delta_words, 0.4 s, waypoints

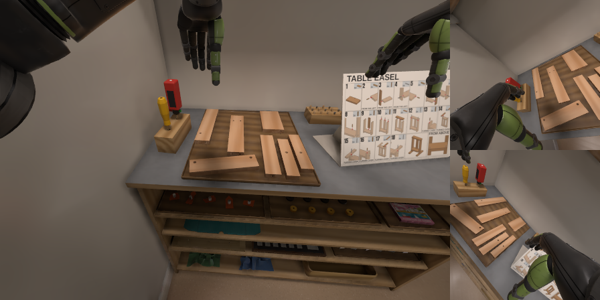R 328 106 352, 0 100 0, -22 0 98, 96, tips 15 -12 123, 21 106 124, 4 106 125, -13 107 122, -28 104 102. L -31 106 413, 0 100 0, 22 0 -98, 96, tips 15 12 123, 21 -106 124, 4 -106 125, -13 -107 122, -28 -104 102. Base. Head -13 38. Camera 428, 0 61 79, 100 0 0

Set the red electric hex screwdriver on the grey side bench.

R up 5 L up 5
